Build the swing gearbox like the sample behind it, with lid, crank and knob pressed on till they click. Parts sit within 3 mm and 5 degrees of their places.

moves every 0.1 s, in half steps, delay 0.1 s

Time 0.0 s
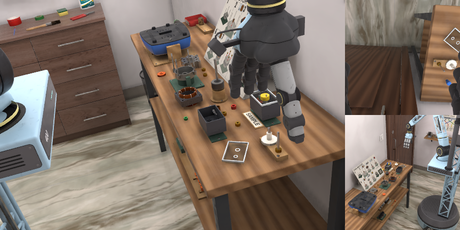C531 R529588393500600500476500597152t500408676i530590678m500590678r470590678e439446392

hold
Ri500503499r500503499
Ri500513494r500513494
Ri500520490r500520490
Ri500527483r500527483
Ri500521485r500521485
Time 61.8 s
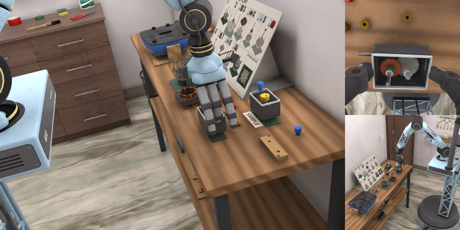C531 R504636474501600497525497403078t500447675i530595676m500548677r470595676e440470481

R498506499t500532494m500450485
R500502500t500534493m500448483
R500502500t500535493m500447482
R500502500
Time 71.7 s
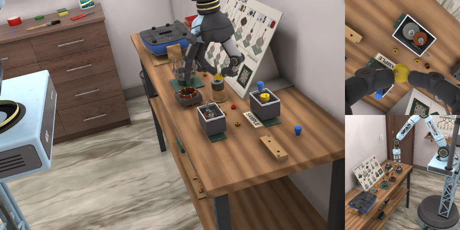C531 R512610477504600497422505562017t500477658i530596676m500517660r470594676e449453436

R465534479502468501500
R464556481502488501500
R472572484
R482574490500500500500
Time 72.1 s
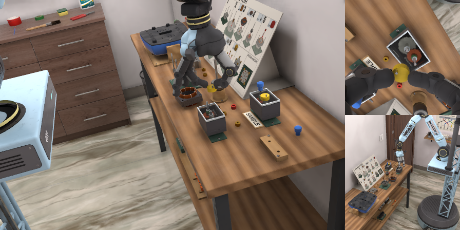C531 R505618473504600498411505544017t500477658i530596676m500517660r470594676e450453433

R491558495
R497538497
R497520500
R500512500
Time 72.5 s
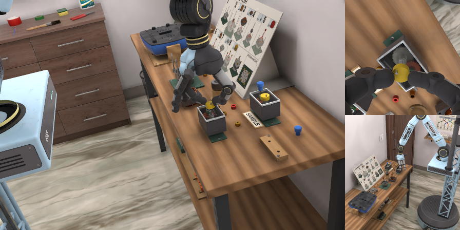C531 R504629472504600498411505545017t500477658i530596676m500517660r470594676e457459437

hold
hold
hold
hold
R500504497500504503500
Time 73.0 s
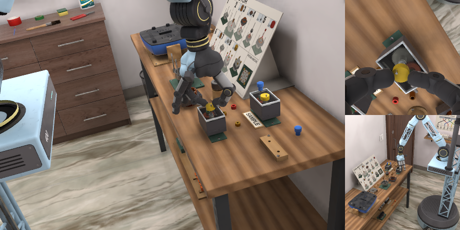C531 R504630472504600498411505545017t500477658i530596676m500517660r470594676e457460438

R500508497501508506500
R500510497502508504500
R500508500
R497506500
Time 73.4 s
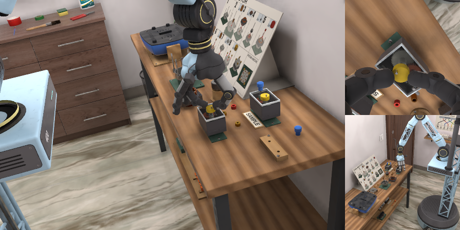C531 R504632472502600499413502549017t500477658i530596676m500517660r470594676e459461437

R500508500
R500510500
R500508500
R500504500
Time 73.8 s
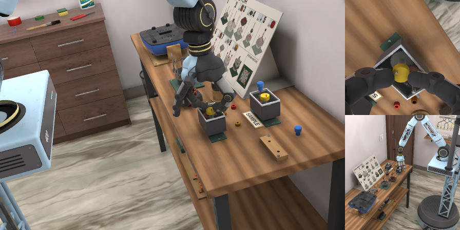C531 R503634472502600499413502549017t500477658i530596676m500517660r470594676e461462438

hold
hold
Rt500502499m500497499
Rt500499500m500499500
Rm500501500
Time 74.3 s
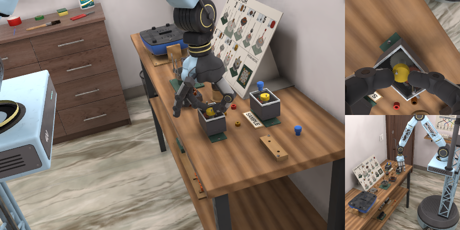C531 R503634472502600499413502549017t500477658i530596676m500517660r470594676e461462438

Rt500499500
Rt500498500m500502500
Ri500502499m500503500r500502499
Rt500495500i500515492m500507500r500516492
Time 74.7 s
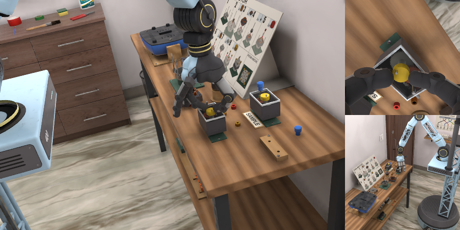C531 R504634472502600499413502549020t500475658i530596676m500519660r470594676e461462438

Rt500497500i500520488m500506500r500520489
Rt500499500i500520486r500516490
Rr500515489
R502498501500500503500i500510492r500512491
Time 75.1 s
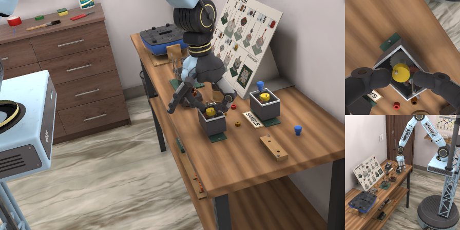C531 R504634472502600499413502549029t500473658i530616664m500525660r470613665e461462438

R506496505502500504500e507502495
R508496506502500504500i500504497r500504497e507502495
hold
R502498501i500501499r500501499
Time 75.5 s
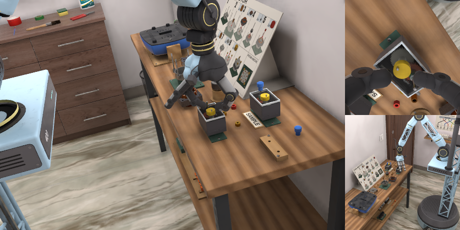C531 R504633473500600500413500549029t500473658i530624658m500525660r470624658e462463437

hold
hold
Rt500504500m500496500
Rt500507500m500494500
Rt500505500
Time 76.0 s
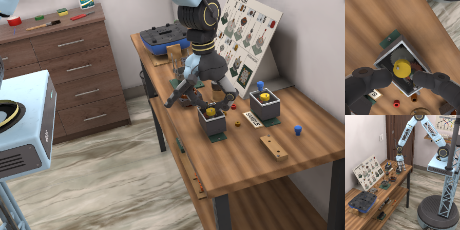C531 R505633473499600500413500549025t500475658i530625657m500523660r470625657e462463437

Rt500503500m500494500
Rt500503500m500494500
hold
Rt500504499
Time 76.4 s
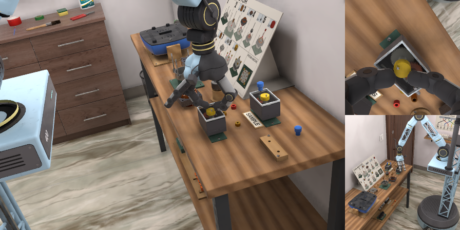C531 R505633473499600500413500549015t500479658i530625657m500517661r470625657e462463437

Rt500501499i500499501m500497499
Rt500504498i500495504m500493496r500495504
Rt500502500i500500501m500501500r500501500
R500504500i500501499r500501499
R500514500
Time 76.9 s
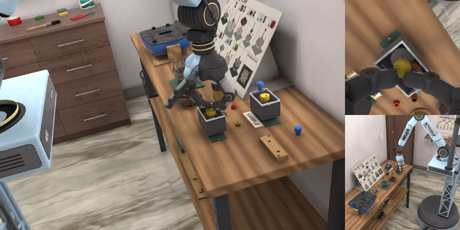C531 R505633473499600500413500549005t500483657i530622659m500511658r470623659e462463437

R500520500
R500526500
R500532500t500499501
R498538499t500501501i500497502m500495500r500497503
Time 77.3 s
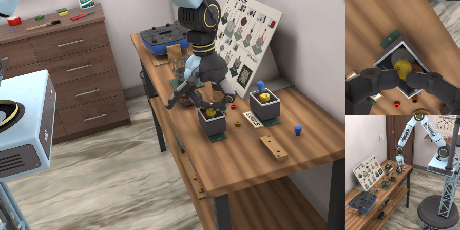C531 R505634473500600500413500548007t500484656i530624657m500515658r470624657e463464438

R498540499t500505499i500493506m500489497r500495505
Rt500511497i500492506m500481493r500493506
R498538499t500513496i500492506m500477490r500492506
Rt500510499i500492506m500485495r500492506
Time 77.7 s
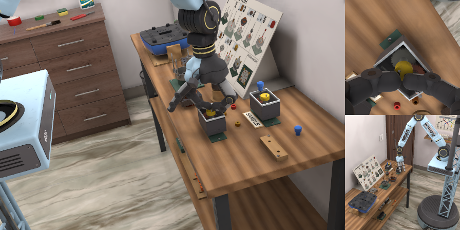C531 R505635473500600500412500548002t500486652i530620661m500511653r470622660e464465438

Rt500508501i500492505m500488498r500492506
R492518501t500506501i500496503m500491499r500496503
R492498501t500499505i500505497m500500504r500504497
R496466499500508500500t500491507i500513491m500512507r500512491
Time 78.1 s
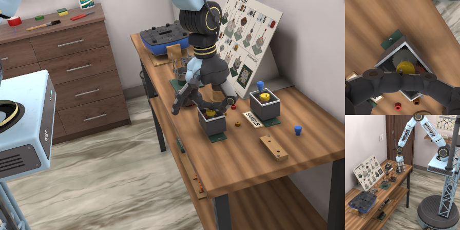C531 R506636473500600500412500548000t500488651i530609668m500506652r470611668e464465438

R503426497500518500500t500488506i500513490m500516507r500513490
R525406492500528500500
R553414484500540500500m500507502
R580438479500548500500
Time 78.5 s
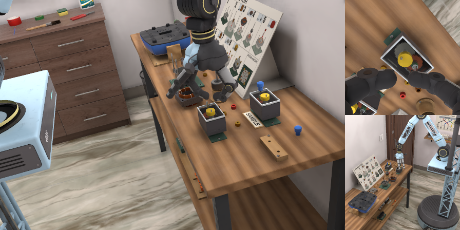C531 R507623472500600500419500558018t500478657i530623658m500519660r470624658e456458433

R597458471500550500500
R604476469500548500500
R607490469500548500500e539530506
R607498469500548500500e544536510
